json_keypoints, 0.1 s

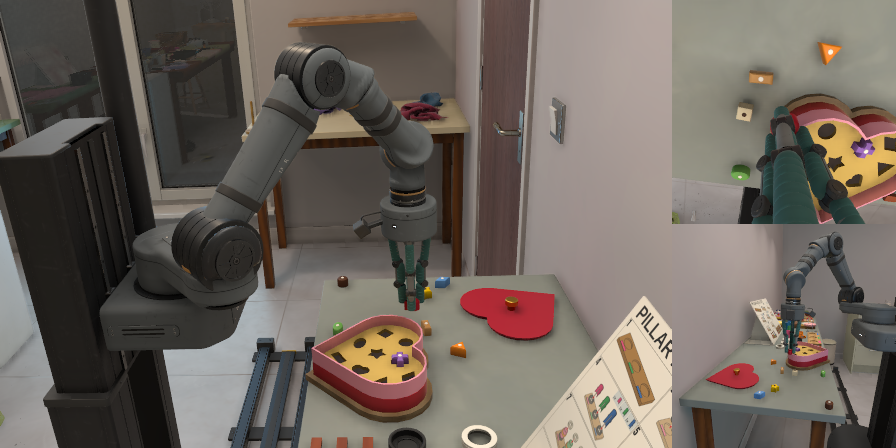R 453 123 98, 2 1 -100, 84 -54 1, 22. Base. Camera 404 -950 696, -7 92 -38, 100 5 -6
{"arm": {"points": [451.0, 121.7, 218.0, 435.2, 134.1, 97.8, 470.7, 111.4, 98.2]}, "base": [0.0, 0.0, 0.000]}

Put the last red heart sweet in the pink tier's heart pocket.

{"arm": {"points": [425.7, 79.1, 224.0, 407.8, 87.1, 104.0, 443.0, 71.4, 103.9]}, "base": [0.0, -0.2, 0.000]}
